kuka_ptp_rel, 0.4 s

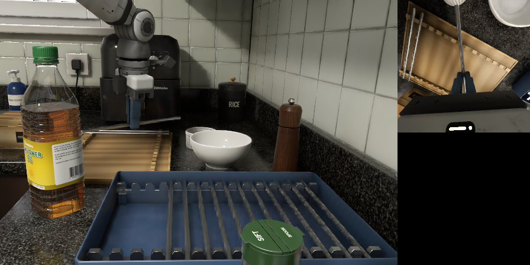R joints -52 51 66 7 60 19, 468 562 1010, -5 11 -99, 50 -86 -12, 7. Torso joints 569. Base. Camera 548 -226 1199, 10 96 -26, 100 -9 3

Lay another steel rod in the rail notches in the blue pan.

PTP_REL {A1 8.24, A2 -8.92, A3 16.61, A4 -0.94, A5 -5.14, A6 -29.00}
GRIP(0.0)
